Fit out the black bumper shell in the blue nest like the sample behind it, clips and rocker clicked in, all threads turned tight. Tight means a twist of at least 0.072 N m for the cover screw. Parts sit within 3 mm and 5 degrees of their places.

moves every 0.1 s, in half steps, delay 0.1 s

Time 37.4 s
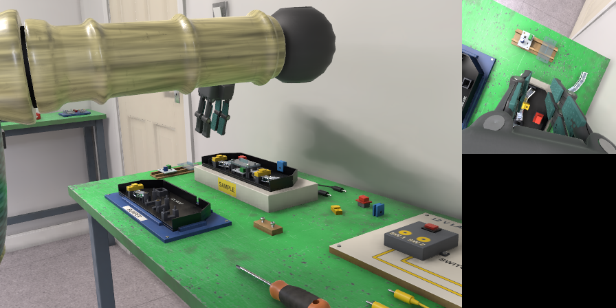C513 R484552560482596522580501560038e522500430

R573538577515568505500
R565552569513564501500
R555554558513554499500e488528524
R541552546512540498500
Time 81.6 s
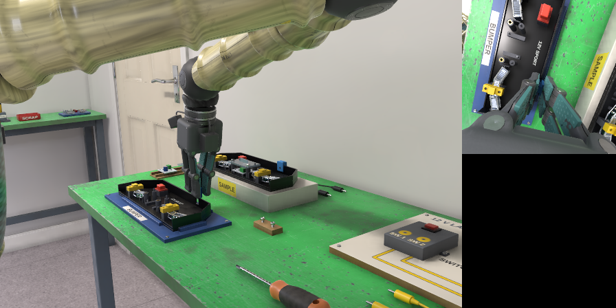C513 R477572489490598514584501555011e532480378

R501502497
hold
R500502500
R498504501497500499500
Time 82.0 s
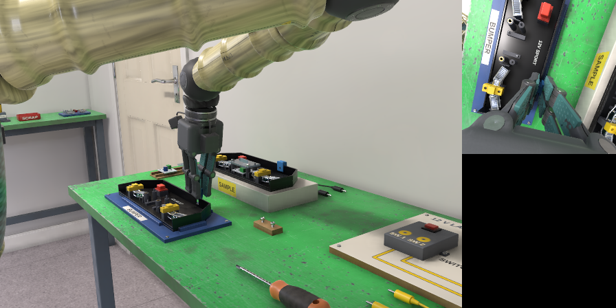C513 R477572489490598514584501555011e532480377

R499506503495500498500
R499504503497500497500
hold
hold
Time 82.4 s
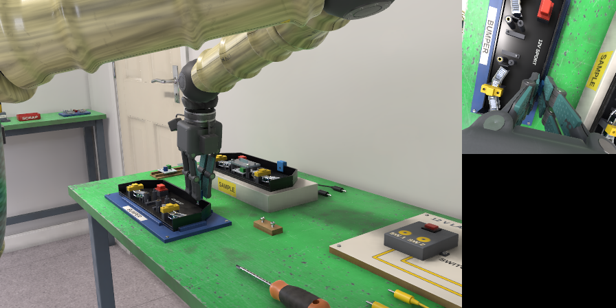C513 R477573489491599512584501555011e532479380

R498502501494500496500
R497506503486500492500
R496508506483500489500
R496510506486500491500
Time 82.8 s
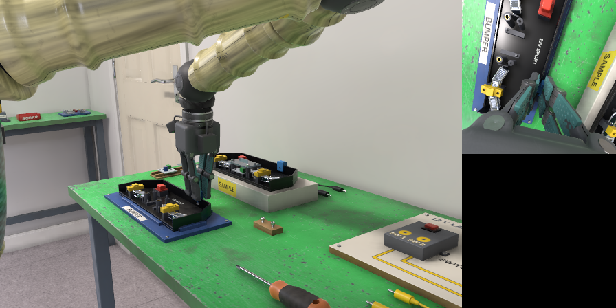C513 R476574490495600506584501555011e531478384

R499510503491500493500
R498508501494500496500
hold
hold
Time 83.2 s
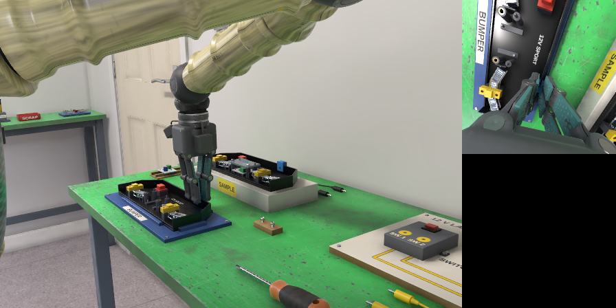C513 R476576490500600499584501555011e530475392

R500504500
hold
R500504500500500500510
R500504500500500500509
hold
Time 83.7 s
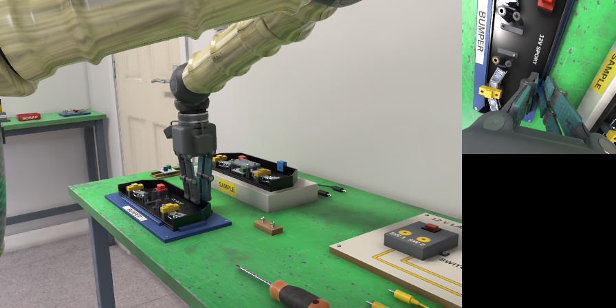C513 R476576490500600499584501555021e530475392

hold
R498498501
hold
hold
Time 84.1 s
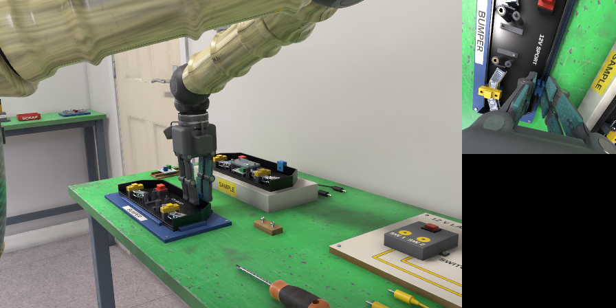C513 R476576490500600499584501555020e530475392

hold
R500490500
R498478501
R497462508
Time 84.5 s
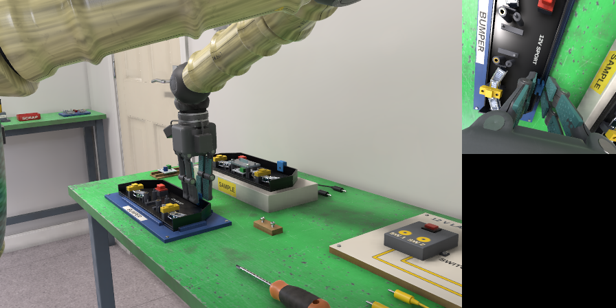C513 R476575490500600499584501555020e530475392

R493452520503500501500
R482452543506500504500e495488519
R474460566508500505509e494500541
R466478590509500507500
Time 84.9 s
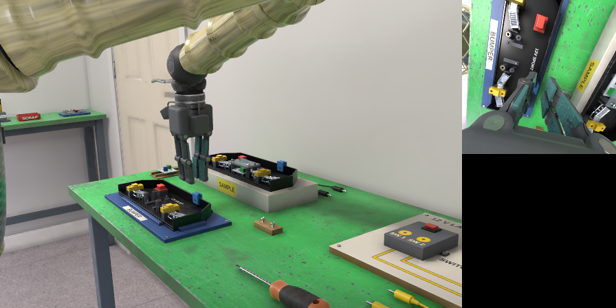C513 R473565497498600502584501555020e529471393

R459494606512500508517
R458500613514500509500
R460500612516500509500
R459500610516500509500
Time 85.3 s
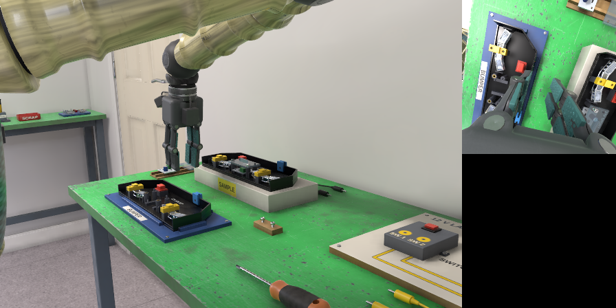C513 R465563519492599511584501555038e526473409

R457500611516500507500e479530579
R458500613516500507500e476532578
R459502610514500509500e475534574
R461502605514500509500e474534570
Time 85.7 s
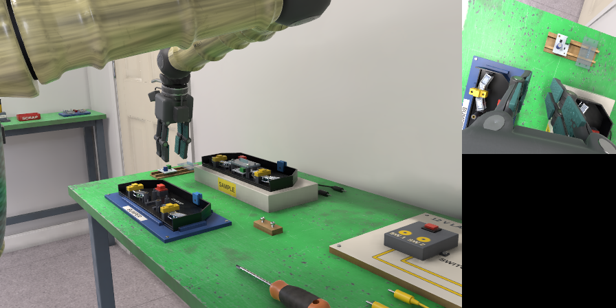C513 R456563543486597520584501555038e521479427

R462506601516500507500e472532567
R467508588513500506500e475532557
R474512570510500505500
R484510547508500503500
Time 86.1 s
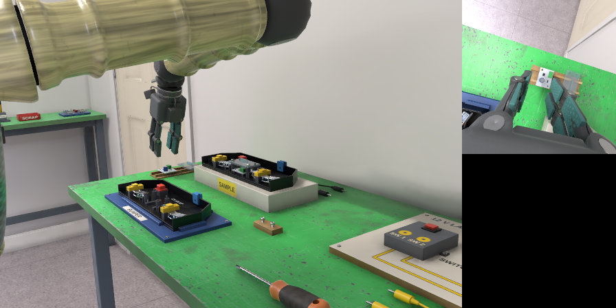C513 R448565563480594528584501555038e515486441

R491508527505500502500
R496504512
hold
R502504499
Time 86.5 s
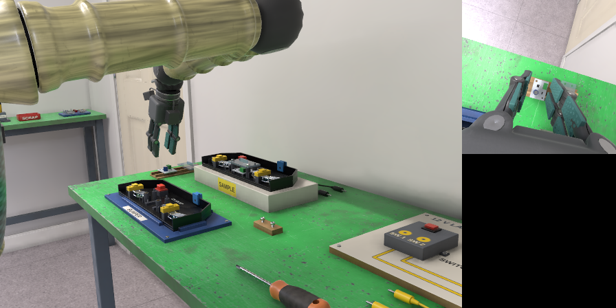C513 R447566569479593530583501555038e513489446

R502504499502500499500
R500504500
hold
hold
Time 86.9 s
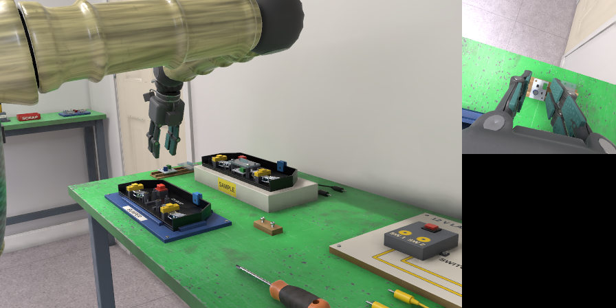C513 R447567568479593531583500555038e513490446

hold
R502512499500500500487
R502526499
R502538499
R500540500
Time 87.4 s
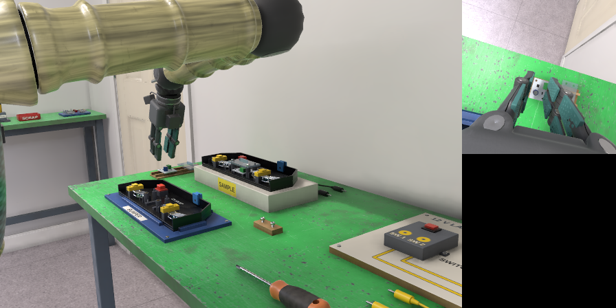C513 R447570568479593531583500555024e513491446

R500534500
R500520500
hold
hold
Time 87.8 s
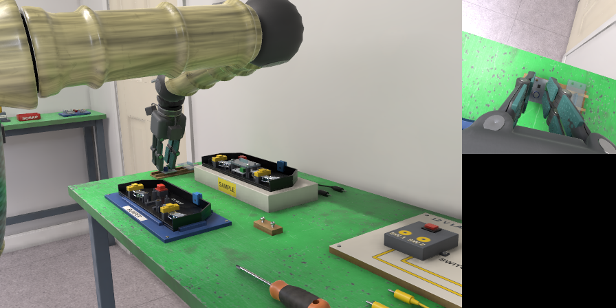C513 R447577568479593531583500555025e513495447

R497500499500500500483
hold
R500500500
hold
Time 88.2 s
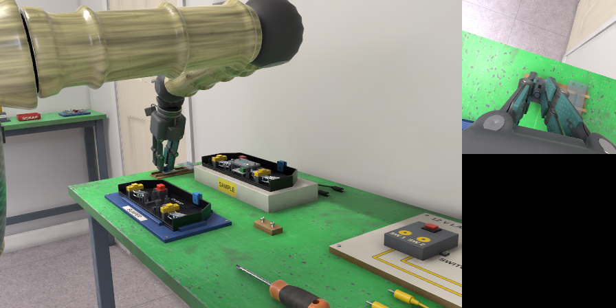C513 R447577568479593531583500555011e513495447

hold
R500500500500500500497
R500500500500500500497
R500500500500500500504
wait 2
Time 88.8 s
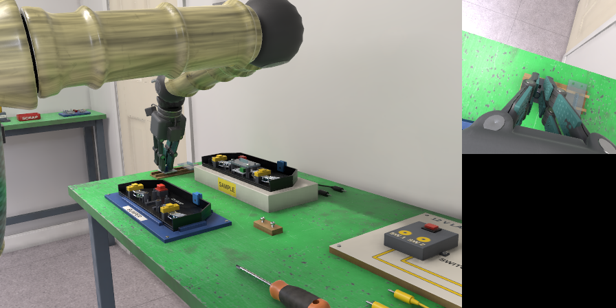C513 R447577568479593531583500555011e513495447

hold
R499492498
R500482496500496500500
R501468485500480500500
R502458471500464500500
R503454452500444500500
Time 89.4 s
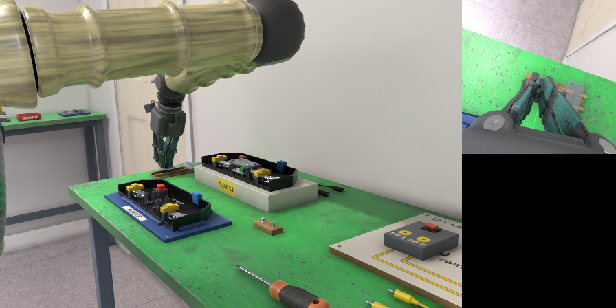C513 R447573567477593530580500560011e514494445

R504456438500426500500
R505468429498416501500
R504480428498412501500
R504490428498410501500
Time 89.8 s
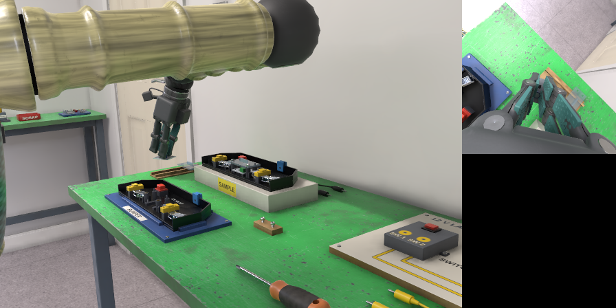C513 R448564555466593516541499591011e519495437

R504496428497410499500
R506500427497412499500e504522494
R506502427498414501500e504518499
R507502429498414501500
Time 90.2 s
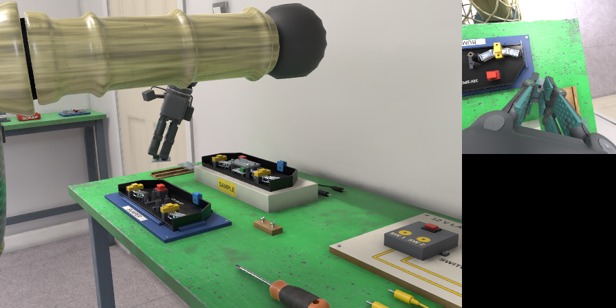C513 R449563539463593492477499597011e520500435

R505504429497412499500
R506498431499414498500
R506500431499414498500
R507500431497414499500
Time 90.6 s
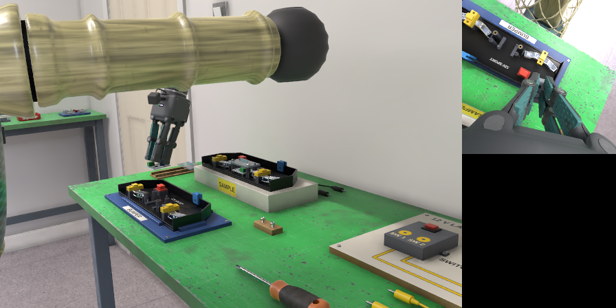C513 R451563524475593472424499565011e521500434

R508502432497416499500e500462496
R508502432499418498500e502444489
R508500432499418498500
R508504437497424499500
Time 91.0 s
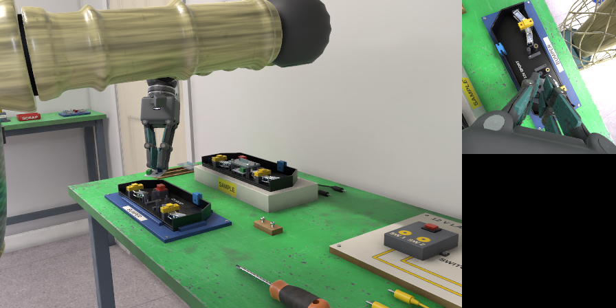C513 R453563509497593463400500508011e521493432

R507510446498432501500
R505516457500444500500
R503520469499458498500e503480490
R501518480499474498500e497470499
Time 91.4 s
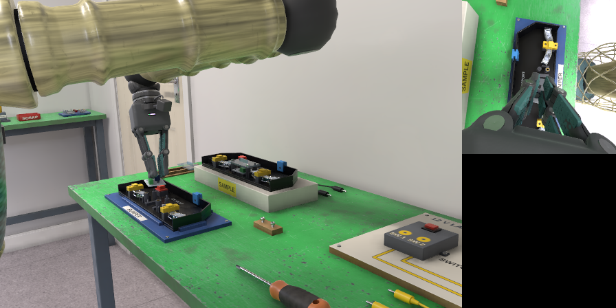C513 R455565497515593466409500458011e523490427

R500516489500484500500e497472499
R500512494e499488498
R500508496500498500500e501496497
hold
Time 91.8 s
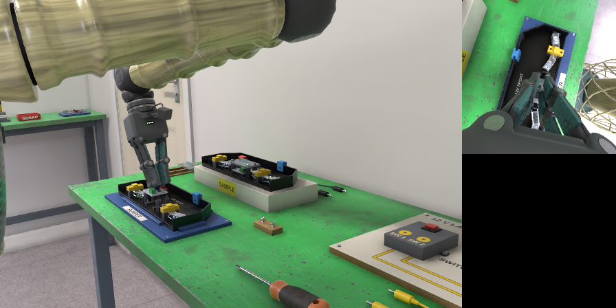C513 R455569494521592468416500446011e522485427

hold
R498502501
R500504500
R500504500
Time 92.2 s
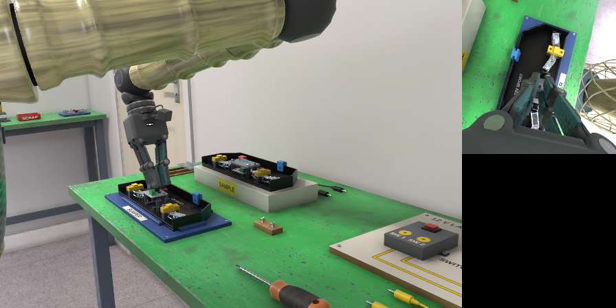C513 R455569494521592468416500446011e522485427

hold
hold
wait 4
R501506502500496500500
R501514504
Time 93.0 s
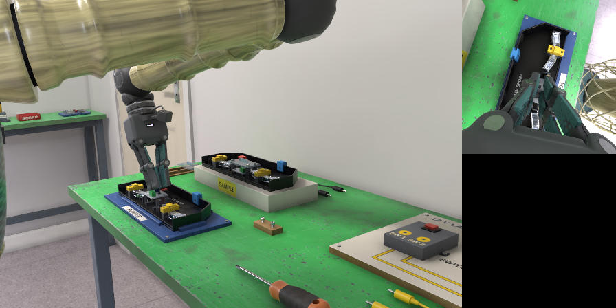C513 R455570494521592468416500446011e522485427

R501516504501498502500
R501512502501498502500
R500506500
R500504500
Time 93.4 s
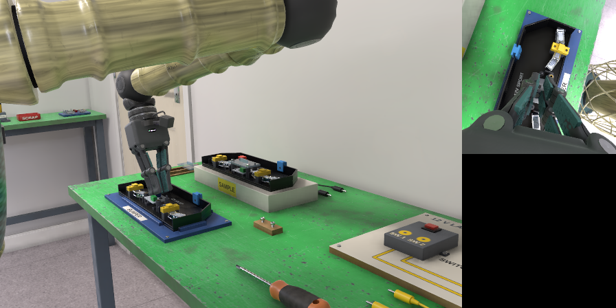C513 R455573495521593469417499444011e522487428

R500504500
R500506500
R500506500
R498504501
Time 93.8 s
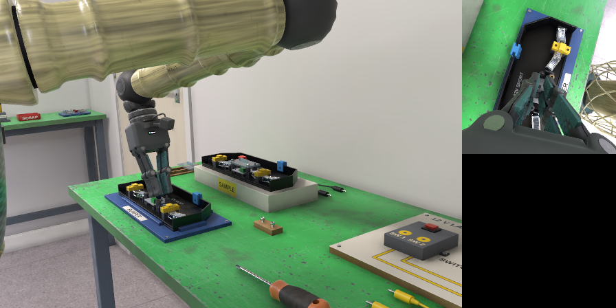C513 R456574494521593469417499444011e522488428

R498502501
hold
hold
R500504500
R500506500
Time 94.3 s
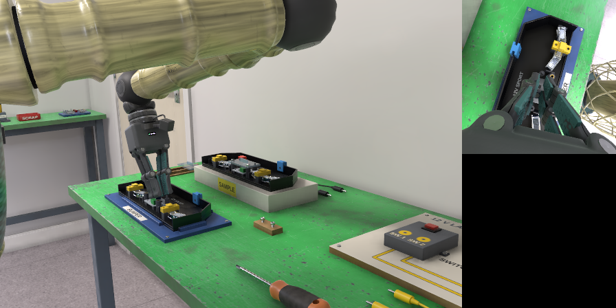C513 R455574495521593469417499444011e522488428

hold
R500502500
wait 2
R500502500500500500510
R500502500500500500507
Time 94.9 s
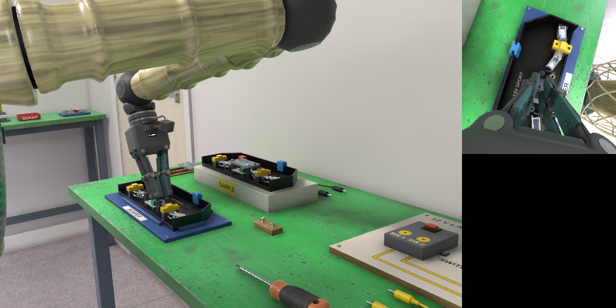C513 R455575495521593469417500444011e522488428

hold
hold
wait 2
R500490500
R500480500500502500500
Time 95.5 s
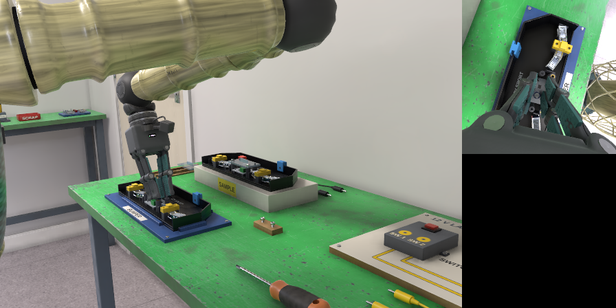C513 R455575495521593469417499444018e522488428

R499466509500510500500
R501458519501522502500
R503462540505540502500e497492503
R505474556507560502506e498508507
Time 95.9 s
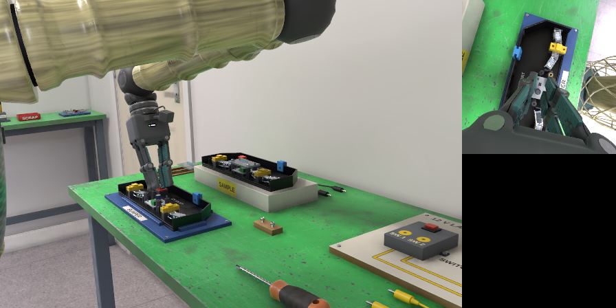C513 R455569496518593467413499451018e522485428

R506486571510576503500
R507496579510584503510
R506500581511586500500
R506500581512586498506
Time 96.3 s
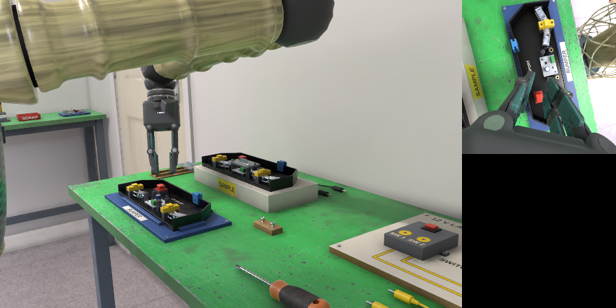C513 R457565511499595469400499501031e521487430

R508500581511588496500
R508500581510588494500
R508502581510586494500
R506502581508586493500
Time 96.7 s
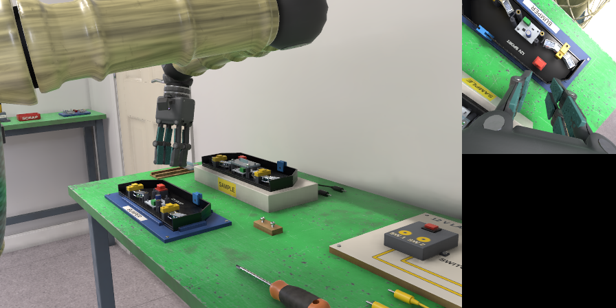C513 R458565528486597481421500562038e520487434

R507500579507586491500
R507500579506586489500e479484534
R508500581505584490500e475484540
R509500580502584489500e469480546
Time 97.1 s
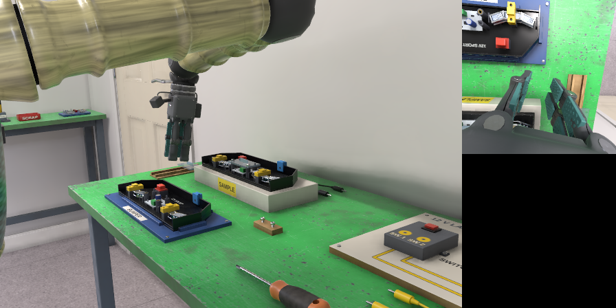C513 R460565545485599495474501597038e516485440

R509500578500584489500e461472554
R506504577500584489500e456476558
R508504576498582488500
R507506573496580491500
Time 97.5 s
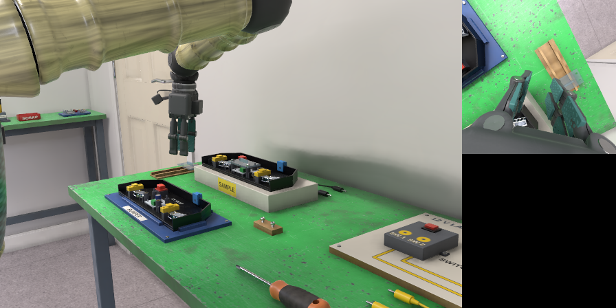C513 R462565562492600502536501593037e508480452

R506508564495570493500
R505510552495556493500
R505508535498538494500
R502508521500522496500
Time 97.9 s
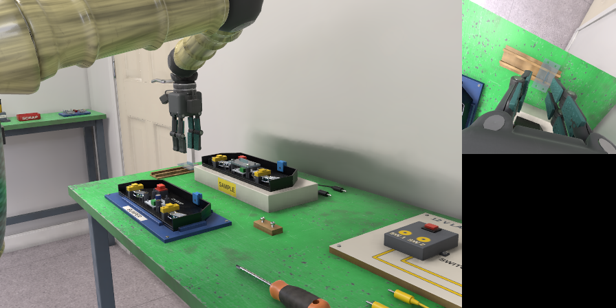C513 R463567576498600500577501563038e497479464

R501504508501510497500
R499502503500504500500
R500502500
R500504500
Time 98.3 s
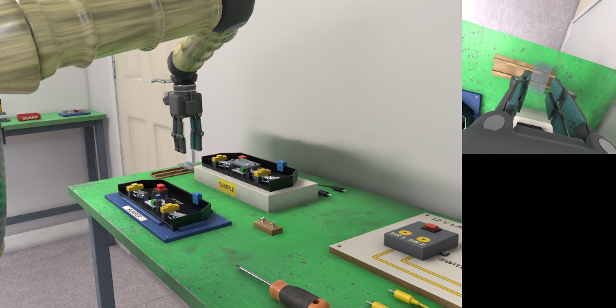C513 R464568579500600500584500554038e495480467

hold
R500502500
hold
hold
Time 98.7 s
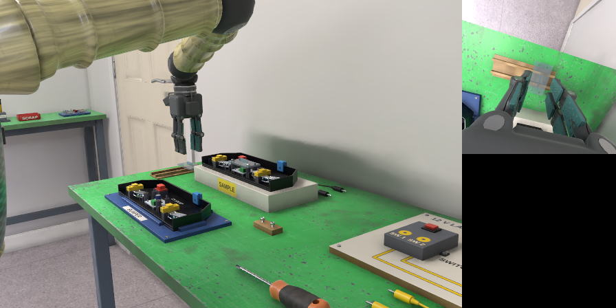C513 R464569579500600500584500554038e495480467

hold
R500512500500500500479
R502526499
R502540499
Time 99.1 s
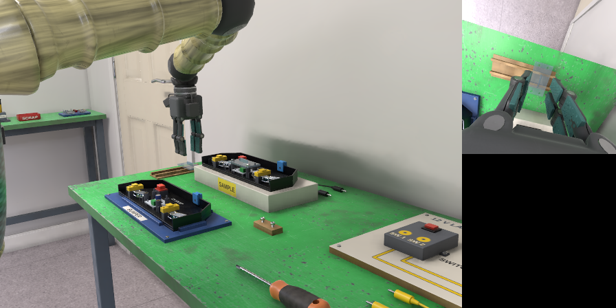C513 R464571579500600500584500554031e495481467

R502544499
R501534497
R500518500
R500508500
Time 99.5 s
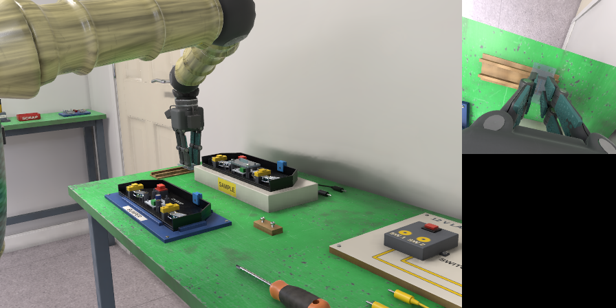C513 R464579579500600500584500554016e495485468

hold
R499502498500500500492
R499502498500500500492
R500502500500500500494
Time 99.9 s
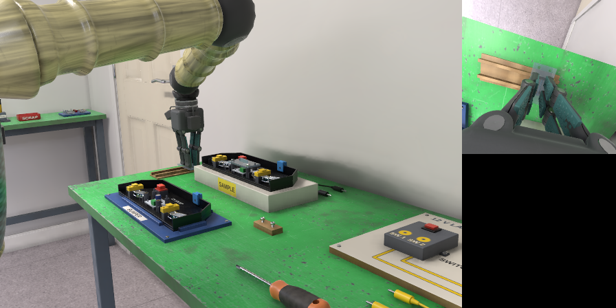C513 R464579579500600500584500554007e495486468

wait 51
R500502500
hold
hold
R499494498
R499484492
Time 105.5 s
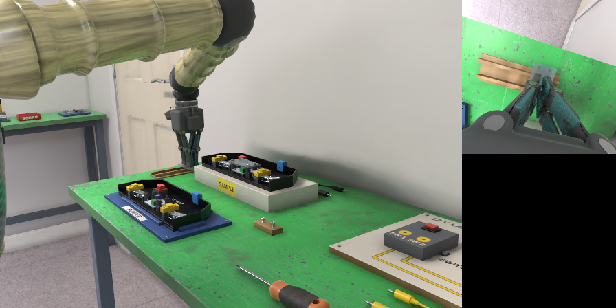C513 R464579579500600500584500554003e495486468

R497466475
R495452455
R492442428
R488440408
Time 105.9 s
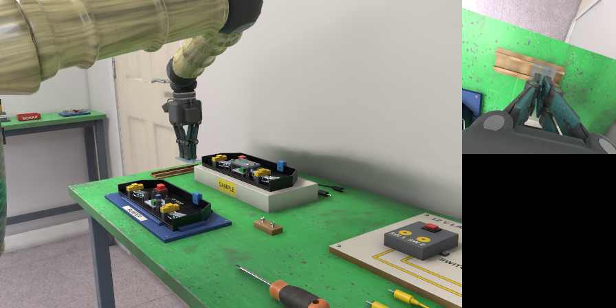C513 R463571572500600500584500554003e498480464

R486444396
R486450392
R485464388498498501500
R486476385
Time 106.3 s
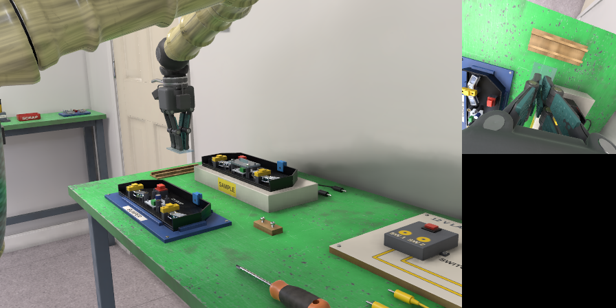C513 R461560549500600501584499554003e507467447

R485490384
R485500384
R484512386
R485520388
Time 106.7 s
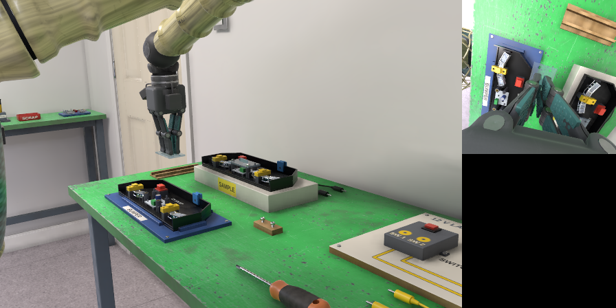C513 R457558525500600501584499555003e515460429

R487528394
R488532402
R490534418
R491530437
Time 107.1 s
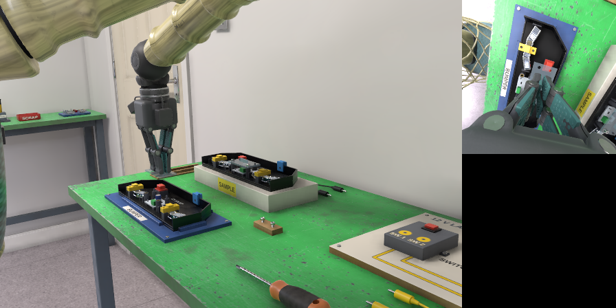C513 R455564503500600501584500555003e520458415

R494522457
R495514472
R496508484
R500506494
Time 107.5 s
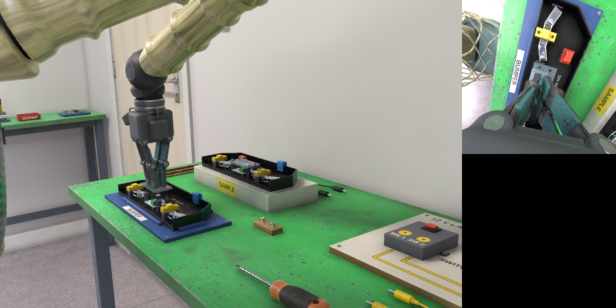C513 R454568494500600500583500555003e522459410

hold
R500502500
hold
R498502501
R500502500
